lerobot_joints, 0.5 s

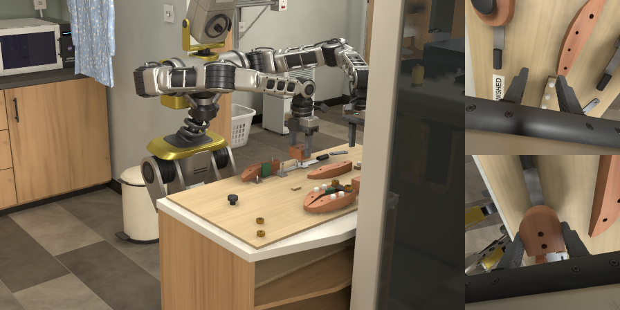R joints 101 -11 -104 75 -75 78 -8, 387 131 66, 0 0 -100, 100 2 0, 55. L joints 106 32 -112 70 -73 83 -54, 551 222 110, 0 0 -100, -100 -3 0, 44. Torso joints 377. Base. Camera 1745 -1204 712, -74 58 -33, 61 79 1
{"right_j1.pos": 101.0, "right_j2.pos": -10.8, "right_j3.pos": -103.9, "right_j4.pos": 75.2, "right_j5.pos": -75.0, "right_j6.pos": 77.7, "right_j7.pos": -8.2, "right_grip.pos": 50, "left_j1.pos": 106.5, "left_j2.pos": 32.3, "left_j3.pos": -111.8, "left_j4.pos": 70.0, "left_j5.pos": -72.6, "left_j6.pos": 83.1, "left_j7.pos": -54.4, "left_grip.pos": 40, "t1.pos": 376.8, "forward.pos": 0.0, "left.pos": 0.0, "turn_left.pos": 0.0}

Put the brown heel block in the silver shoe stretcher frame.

{"right_j1.pos": 99.3, "right_j2.pos": -11.1, "right_j3.pos": -105.3, "right_j4.pos": 75.0, "right_j5.pos": -76.3, "right_j6.pos": 76.1, "right_j7.pos": -8.0, "right_grip.pos": 41, "left_j1.pos": 106.4, "left_j2.pos": 32.3, "left_j3.pos": -111.8, "left_j4.pos": 70.0, "left_j5.pos": -72.6, "left_j6.pos": 83.1, "left_j7.pos": -54.4, "left_grip.pos": 40, "t1.pos": 376.8, "forward.pos": -0.1, "left.pos": 0.0, "turn_left.pos": 0.0}
